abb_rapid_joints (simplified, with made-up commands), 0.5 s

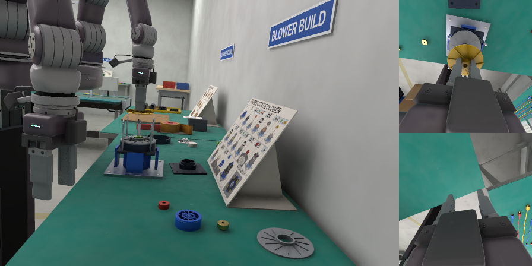R joints 37 43 24 88 0 25 -40, 393 -437 125, -1 0 -100, 6 -100 0, 56. L joints -26 10 36 111 0 22 41, 335 56 212, 0 0 -100, 28 -96 0, 20. Torso joints 808. Base. Camera 714 -868 326, -18 97 -18, 97 20 9
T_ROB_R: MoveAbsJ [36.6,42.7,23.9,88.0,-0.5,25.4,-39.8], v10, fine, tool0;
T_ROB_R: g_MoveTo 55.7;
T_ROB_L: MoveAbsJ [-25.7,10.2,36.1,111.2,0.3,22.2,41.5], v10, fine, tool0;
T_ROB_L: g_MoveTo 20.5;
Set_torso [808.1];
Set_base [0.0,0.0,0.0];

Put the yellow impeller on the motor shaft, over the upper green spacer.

T_ROB_L: MoveAbsJ [-25.7,14.3,38.2,109.0,0.2,18.7,41.6], v60, fine, tool0;
T_ROB_L: g_MoveTo 0.0;
